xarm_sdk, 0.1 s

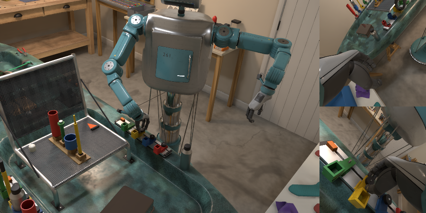R 359 -109 29, 0 0 -100, -92 40 0, 23, tips 13 24 124, 24 63 125, 6 62 125. L 364 458 248, -24 20 -95, -73 61 31, 40, tips 15 -19 124, 24 -74 125, 6 -74 126. Base. Camera 1637 217 1066, -82 -15 -55, -22 97 6
right.set_servo_cartesian([359.1, -109.0, 29.3, -179.8, 0.0, -113.4])
right.set_gripper_position(204)
right.move_thumb(13.3, 24.5, 123.9)
right.move_index(24.3, 62.6, 125.3)
right.move_middle(6.1, 62.4, 125.5)
left.set_servo_cartesian([363.7, 458.1, 247.9, 161.9, 0.1, -129.8])
left.set_gripper_position(352)
left.move_thumb(15.4, -19.2, 124.4)
left.move_index(23.5, -74.2, 125.4)
left.move_middle(6.0, -73.8, 125.6)
base.move(0.0, 0.0, 0.0)

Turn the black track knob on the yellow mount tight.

right.set_servo_cartesian([360.1, -110.0, 29.4, -179.7, 0.1, -141.5])
right.set_gripper_position(65)
right.move_thumb(16.4, 32.0, 122.9)
right.move_index(23.2, 60.8, 124.8)
right.move_middle(6.2, 59.0, 124.0)
left.set_servo_cartesian([363.9, 458.8, 247.4, 161.8, 0.0, -129.8])
left.move_thumb(15.5, -19.8, 124.0)
left.move_index(23.6, -74.2, 125.4)
left.move_middle(6.0, -73.2, 125.1)
base.move(-0.1, 0.0, 0.0)
